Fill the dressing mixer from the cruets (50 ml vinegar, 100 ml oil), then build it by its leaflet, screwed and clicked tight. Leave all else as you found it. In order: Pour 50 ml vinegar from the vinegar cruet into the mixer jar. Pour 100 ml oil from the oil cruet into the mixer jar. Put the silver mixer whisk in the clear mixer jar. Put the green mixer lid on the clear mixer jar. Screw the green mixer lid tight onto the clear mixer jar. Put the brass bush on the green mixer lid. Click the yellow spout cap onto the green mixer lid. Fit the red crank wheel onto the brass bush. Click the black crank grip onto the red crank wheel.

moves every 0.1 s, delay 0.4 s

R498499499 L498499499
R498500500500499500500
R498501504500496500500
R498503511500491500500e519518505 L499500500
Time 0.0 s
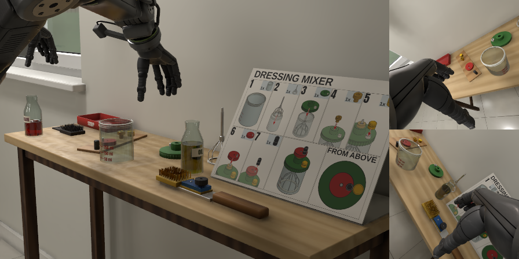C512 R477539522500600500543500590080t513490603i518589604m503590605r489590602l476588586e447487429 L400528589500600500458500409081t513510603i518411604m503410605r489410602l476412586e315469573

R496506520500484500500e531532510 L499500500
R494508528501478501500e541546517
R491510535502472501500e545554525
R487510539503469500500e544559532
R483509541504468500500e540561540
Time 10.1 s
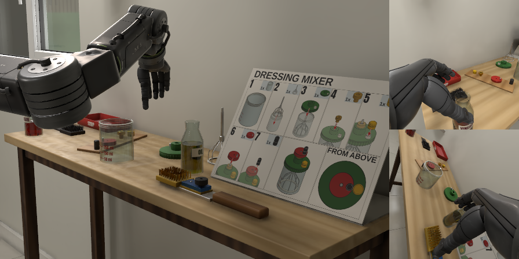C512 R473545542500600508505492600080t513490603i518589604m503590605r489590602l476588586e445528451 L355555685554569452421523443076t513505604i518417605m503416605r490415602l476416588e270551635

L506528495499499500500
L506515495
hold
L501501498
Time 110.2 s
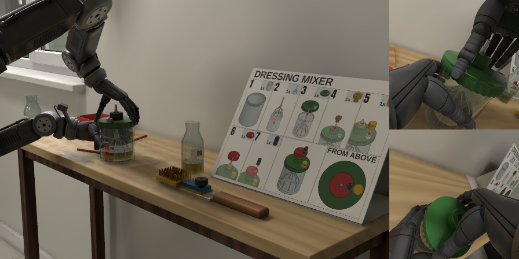C512 R444570608499600501600501496080t512484601i518594602m503594604r489591602l477586586e438491543 L443584608576537447439512422081t513513602i518407602m503412606r489414603l477418588e325597604

Rt500499499i500501499m500501499r500501499l500501499 Lr501508502
Rt500499499i500500499m500501499r500501499l500502499
R499502500t501499499i500500499m500502498r501502498l500503498
Rt501498499i500502498m500503498r501503498l500504498
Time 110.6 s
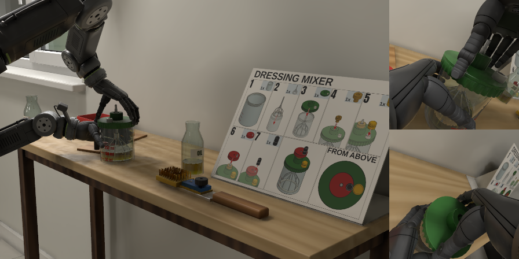C512 R444570608499600501600501496080t512484601i518595601m503594604r489591602l477586586e438491543 L443584608576537447439512422081t513513602i518407602m503412606r489414603l477418588e325597604

Rt501493496i500505495m501507495r501509494l500509494
Rt502494495i500507493m501505496l500508494
Rt501497497i500507492l500506495
Rt499501499i500502498l500503497
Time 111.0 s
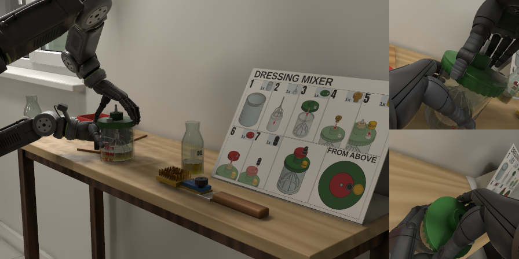C512 R445570608500600501600500496080t512481599i518597601m503596602r489593600l477588585e438491543 L443584608576537447439512421081t513513602i518407602m503412606r490414603l477418588e325597604

R499497498500496500500t499502501i500498502
R499493496500489500500e503492490 Lt498464504r500507501
R500492496500474500500e508489480
R500494497500457500500e516490468
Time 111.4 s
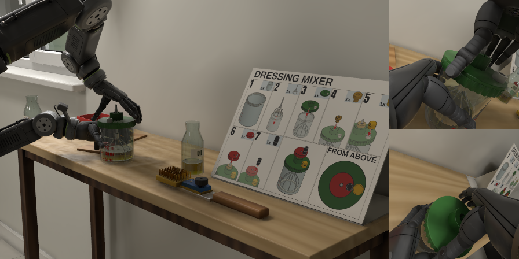C512 R444571608500600501600500496080t514476595i518604594m504602598r489602595l477596580e438491543 L443584608576537447439512421081t513513602i518407602m503412606r490414603l477418588e325597603

R500497497500443500500e529504456
R499498498500436500500
R499499498501434500500
R499499499501434500500e528524454
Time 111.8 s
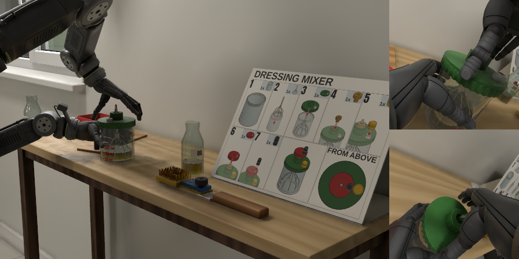C512 R444569607500600500599500515080t512477596i518601596m504602598r489602595l477597579e439489540 L443584608576537447439512422081t513513602i518407602m503412606r490414603l477418588e325597603

R500499498501436500500
R501499499502440500500
R502499500502444500500
R502499501502444500500
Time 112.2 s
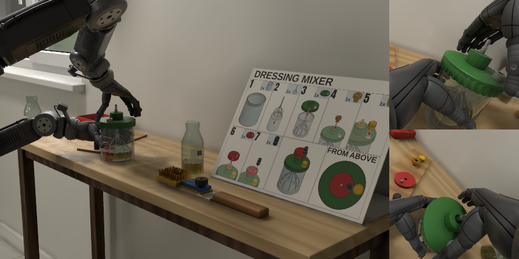C512 R444568607500600499561501579080t512477596i518601596m504602598r489602595l477597579e448491525 L443584608576537447439512422081t513513602i518407602m503412606r490414603l477418588e325597603

R501499501501442500500
R501499500501439501500e507549516
R500500500501437502500
R498503499501446502500
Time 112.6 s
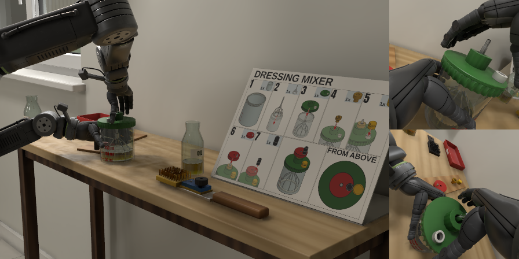C512 R444568607501600499485502599080t512477596i518601597m504602598r489602595l477597579e457504513 L443584608576537447439512421081t513513602i518407602m503412606r490414603l477418588e325597603

R496507497501460502500e494518526
R496507496500477501500
R497504497500489501500
hold
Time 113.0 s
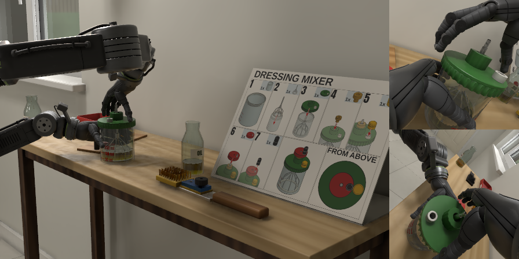C512 R445568607502600500428501570080t512477596i518601597m504602598r489602595l477597579e459516517 L443584608576537447439512421081t513513602i518407602m503412606r490414603l477418588e325597603

Rt500501501m500498501r500499501l499498501
Rt500505503i500496503m500495503r500496503l500495504
Rr500495503l500493505
Rt500504502i500496503m500495503r500495503l500492505
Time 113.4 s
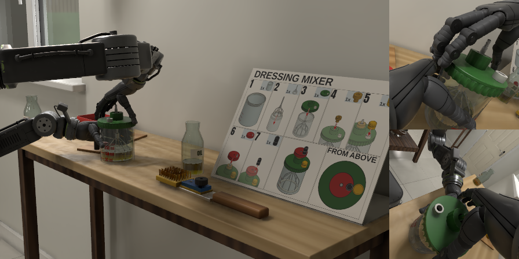C512 R444570606500600501412500547080t512477596i518601597m504602598r489602595l477597579e457521524 L443584608576537447439512422081t513513602i518407602m503412606r490414603l477418588e325597603

Rt500500501i500495503m500496503r500495503l499494504
Rt500498499i500495503m500496503r500496503l499495503
Rm500495503r500496503l500495502
Ri500499500m500494503r500495502
